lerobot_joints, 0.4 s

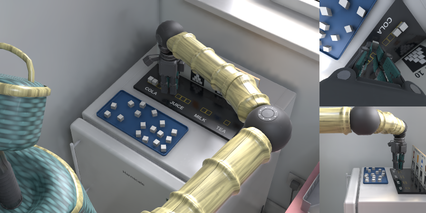R joints 93 13 81 82 94 82 -43, 787 130 917, 0 -1 -100, 93 38 0, 16. Torso joints 646. Base. Camera -217 -559 2236, 53 38 -76, 59 -81 0
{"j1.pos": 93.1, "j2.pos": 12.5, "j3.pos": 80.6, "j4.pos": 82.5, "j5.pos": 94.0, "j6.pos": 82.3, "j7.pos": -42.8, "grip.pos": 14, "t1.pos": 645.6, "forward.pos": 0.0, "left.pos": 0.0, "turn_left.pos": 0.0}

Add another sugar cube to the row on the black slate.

{"j1.pos": 92.0, "j2.pos": 8.4, "j3.pos": 81.3, "j4.pos": 76.6, "j5.pos": 93.6, "j6.pos": 82.6, "j7.pos": -25.1, "grip.pos": 12, "t1.pos": 647.9, "forward.pos": 0.2, "left.pos": 0.0, "turn_left.pos": 0.0}
